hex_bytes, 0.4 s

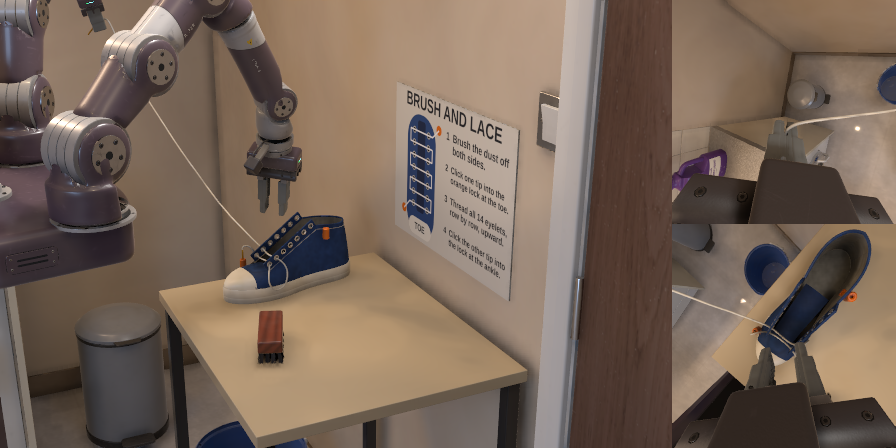R -125 604 1738, -6 98 21, 97 10 -20, 26. L -534 317 2160, 4 80 60, 34 55 -76, 2. Base. Camera 782, 0 35 94, 100 1 0

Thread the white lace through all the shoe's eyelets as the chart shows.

7EF83C89F86197B25AB8B6C8321712A778835C0FFF800800800
